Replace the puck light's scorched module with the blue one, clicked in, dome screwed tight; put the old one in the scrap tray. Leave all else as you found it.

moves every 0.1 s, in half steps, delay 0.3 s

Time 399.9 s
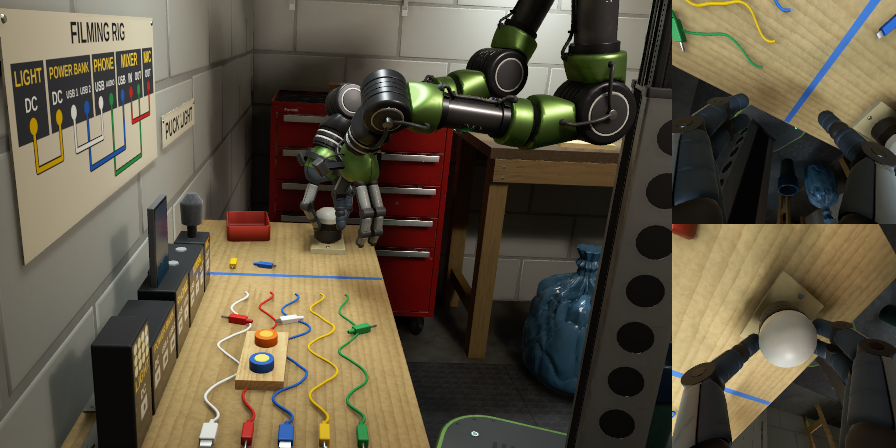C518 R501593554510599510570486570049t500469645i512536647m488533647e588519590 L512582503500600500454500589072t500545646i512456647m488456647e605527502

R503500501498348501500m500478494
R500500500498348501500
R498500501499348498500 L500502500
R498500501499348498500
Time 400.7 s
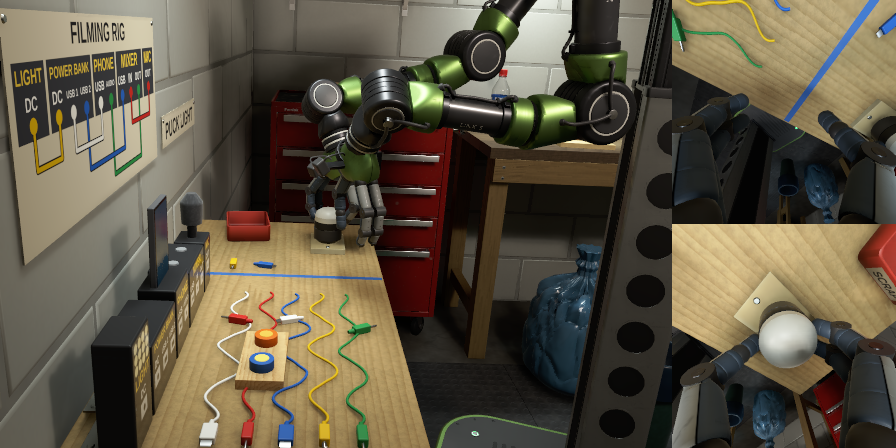C518 R503593555488599508416485553047t500469644i512535646m488532646e574511586 L512581503500600500454500589072t500545646i512456647m488456647e605527502

R497500495502348499500
R497500495502348499500
R499500494502348499500
R498500492502348499500
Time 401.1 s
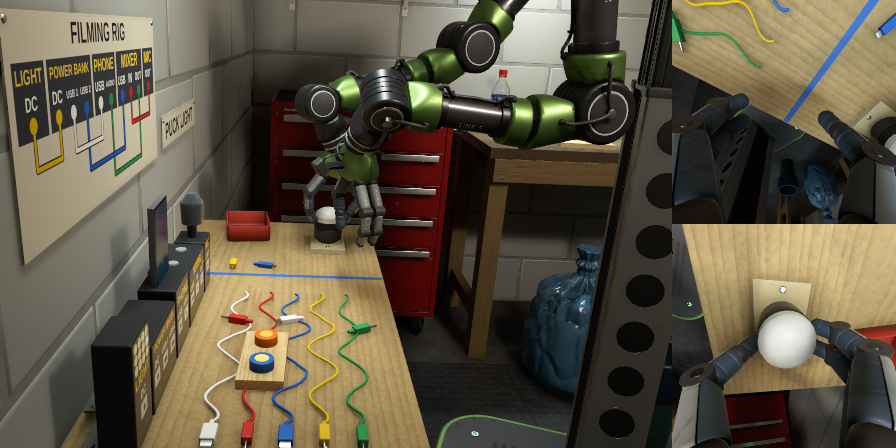C518 R502593556485599497403485480047t500469644i512534646m488532646e569507582 L512582503500600500454500589072t500545646i512456647m488456647e605527502

R501500493503348501500
R501500493501348502500i500480495m500481495
R501500493501348502500
R503500492501348502500
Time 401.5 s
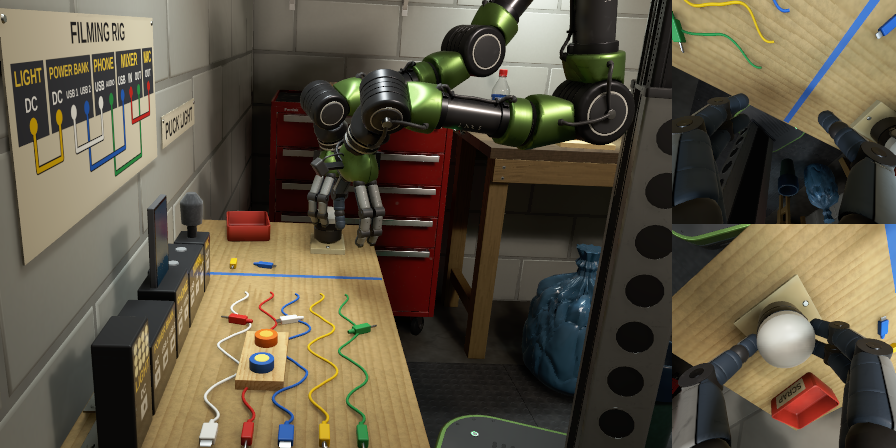C518 R501593556495599486464485408047t500468644i512533646m488530646e572508580 L512582503500600500454500589072t500545646i512456647m488456647e605527502

R503500492501348502500
R504500494501348502500
R504500494501350502500
R504500494499354503500
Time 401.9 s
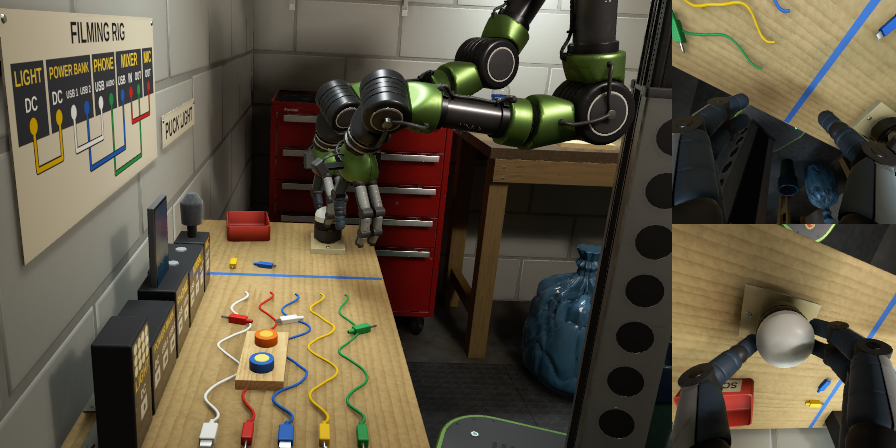C518 R501593555508599487549485414047t500467644i512533646m488530646e580514582 L512582503500600500454500589072t500545646i512456647m488456647e605527502

R505500496499358503500
R503500497499392503500
R501500497499438503500
hold
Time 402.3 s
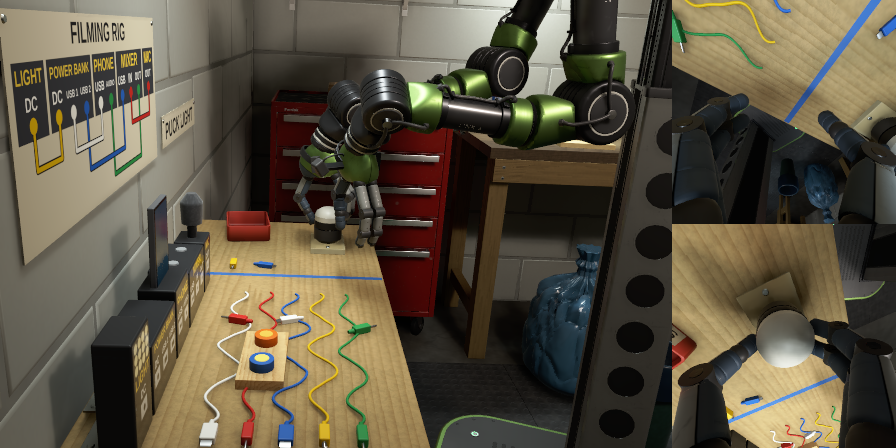C518 R501593555515599497595485472047t500467644i512533646m488530646e587519586 L512582502500600500454500589072t500545646i512456647m488456647e605527502

hold
R500500500498498501500
hold
hold
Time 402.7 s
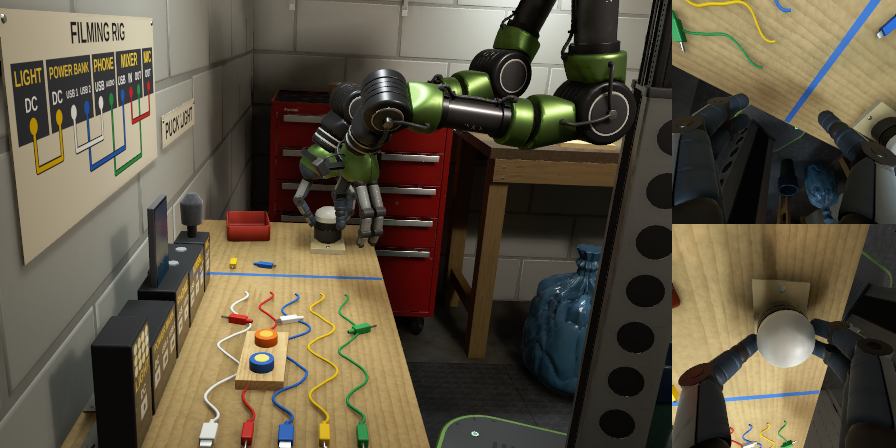C518 R501593554514599503597486519047t500468644i512533646m488531646e589520588 L512582502500600500454500589072t500545646i512456647m488456647e605527502

hold
R503500501500502500500t500518495i500486497m500487497
R503500501500504500500t500504500i500497500m500497500
R503500501500506500500t500499500i500501500m500501500
R503500501500514500500t500498500i500502500m500502500
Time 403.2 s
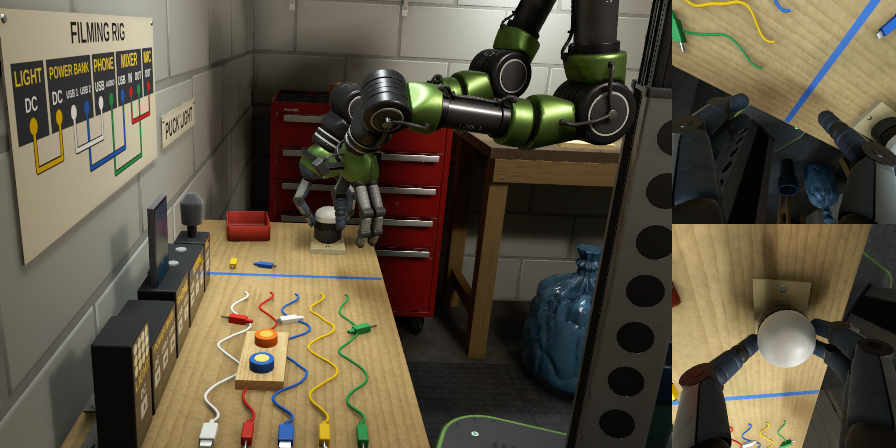C518 R501593554514599503597486520047t500468644i512534646m488531646e589520588 L512582503500600500454500589072t500545646i512456647m488456647e605527502

R503502503500548500500t500497500i500503500m500503500
R502502504500590500500t500495500i500505500m500506500
R503502505500622500500t500493500m500506500
R503502505501638502500t500493500i500503500
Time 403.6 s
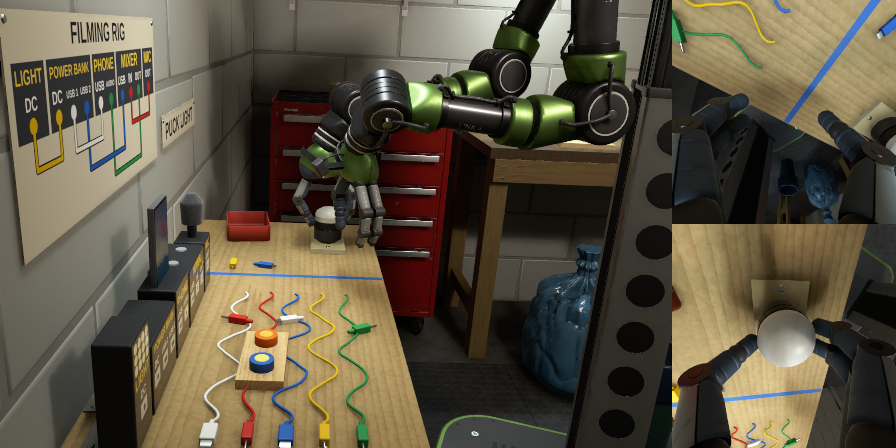C518 R501592554514599502598486514052t500466645i512536647m488533646e589520588 L512582503500600500454500589072t500545646i512456647m488456647e605527502

R502500504501642502500t500496500i500501500
R502500504501642502500t500499501
R503500503501642502500
R505500502501642502500
